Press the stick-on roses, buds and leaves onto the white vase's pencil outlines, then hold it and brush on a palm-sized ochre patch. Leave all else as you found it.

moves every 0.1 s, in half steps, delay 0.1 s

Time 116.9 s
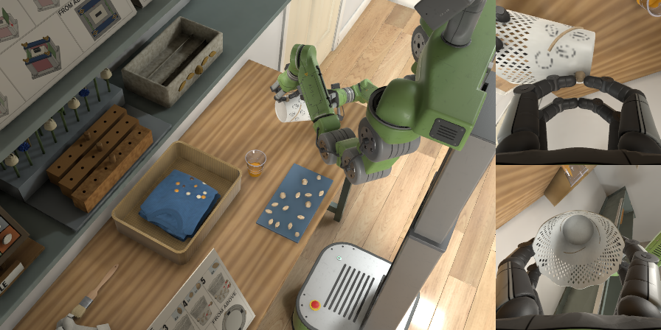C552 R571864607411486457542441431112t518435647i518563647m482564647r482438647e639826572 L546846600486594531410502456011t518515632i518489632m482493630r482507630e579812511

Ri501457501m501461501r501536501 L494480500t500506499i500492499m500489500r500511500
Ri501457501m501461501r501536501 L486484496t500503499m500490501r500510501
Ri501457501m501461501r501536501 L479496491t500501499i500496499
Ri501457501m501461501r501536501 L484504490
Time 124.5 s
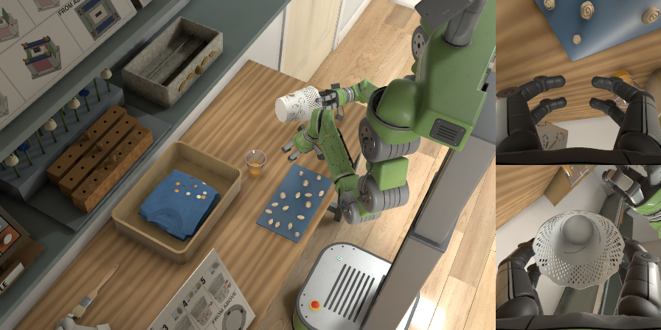C552 R571864606411486457542441431112t518435647i518564647m482564647r482438647e639826572 L559884560479594528419499442035t518525630i518475630m482475631r482525631e594829468

Ri501457501m501461501r501536501 L512558487
Ri501457501m501461501r501536501 L506530495
Ri501457501m501461501r501536501 L503512497
Ri501457501m501461501r501536501
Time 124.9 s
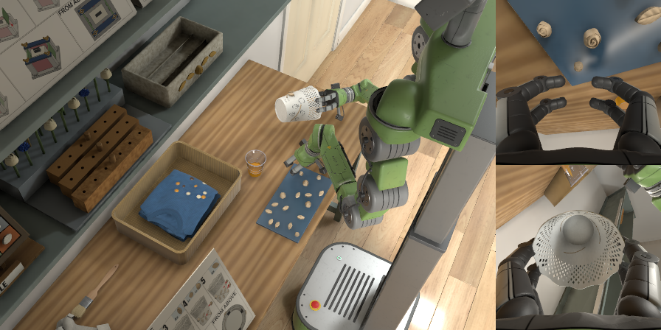C552 R571864607411486457542441431112t518435647i518564647m482564647r482438647e639826572 L561894558479594528419500441035t518525630i518475630m482475631r482525631e594830467

Ri501457501m501461501r501536501 L502500496499500498500
Ri501457501m501461501r501536501
Ri501457501m501461501r501536501 L500498497500500500500
Ri501457501m501461501r501536501
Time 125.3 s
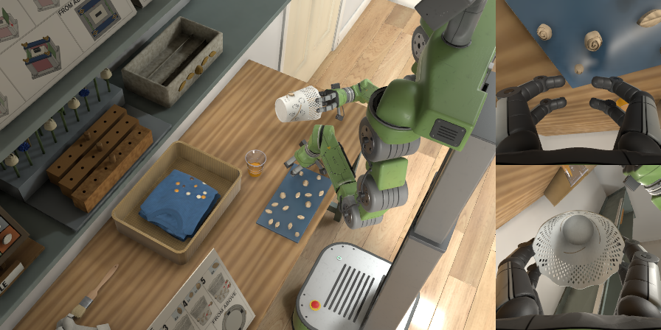C552 R571864606411486457542441431112t518435647i518564647m482564647r482438647e639826572 L561895558480594527419500441035t518525630i518475630m482475631r482525631e594830467

Ri501457501m501461501r501536501
Ri501457501m501461501r501536501
Ri501457501m501461501r501536501
Ri501457501m501461501r501536501 L502500499
Ri501457501m501461501r501536501 L500500500
Ri501457501m501461501r501536501
Ri501457501m501461501r501536501
Ri501457501m501461501r501536501
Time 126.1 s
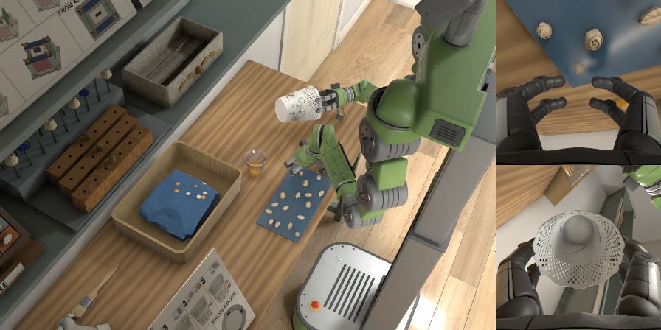C552 R571864607411486457542441431112t518435647i518564647m482564647r482438647e639826572 L561895558480594527419500441035t518525630i518475630m482475631r482525631e594830467

Ri501457501m501461501r501536501 L502500499t500498500i500502500m500503500r500497500
Ri501457501m501461501r501536501 L500510497t500496500i500505500m500505500r500495500
Ri501457501m501461501r501536501 L499520498m500505500r500495500
Ri501457501m501461501r501536501 L499522498t500497500i500505500m500505500r500495500
Ri501457501m501461501r501536501 L499518498t500498500i500505500m500505500r500495500
